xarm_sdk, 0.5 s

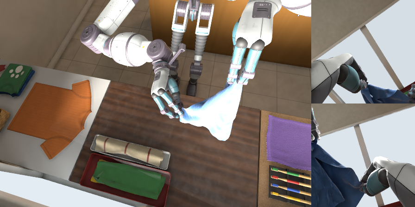R 823 84 1186, 57 69 -45, 80 -37 47, 0, tips 20 50 153, 30 61 154, 6 60 154. L 794 207 1407, 42 1 -91, -91 -1 -42, 0, tips 20 -47 154, 28 -64 155, 6 -63 153. Base. Camera 1101 118 1812, -42 -17 -89, -26 96 -7
right.set_servo_cartesian([822.9, 84.5, 1185.9, 133.7, -49.7, 104.0])
right.set_gripper_position(0)
right.move_thumb(19.9, 49.5, 153.2)
right.move_index(29.6, 61.3, 154.5)
right.move_middle(5.9, 60.2, 153.8)
left.set_servo_cartesian([794.4, 206.6, 1406.6, -154.9, 0.1, -89.3])
left.set_gripper_position(0)
left.move_thumb(20.2, -47.5, 153.7)
left.move_index(28.0, -64.5, 155.3)
left.move_middle(6.5, -63.5, 152.7)
base.move(0.0, 0.0, 0.0)

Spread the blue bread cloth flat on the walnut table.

right.set_servo_cartesian([815.0, 40.0, 1226.2, 142.5, -32.8, 95.9])
right.move_thumb(25.0, 79.6, 140.2)
right.move_index(28.8, 41.9, 145.2)
right.move_middle(6.8, 51.0, 148.8)
left.set_servo_cartesian([794.0, 222.7, 1386.5, -154.9, 0.1, -89.3])
left.move_thumb(25.0, -79.8, 140.1)
left.move_index(28.8, -41.5, 145.2)
left.move_middle(6.8, -57.2, 149.4)
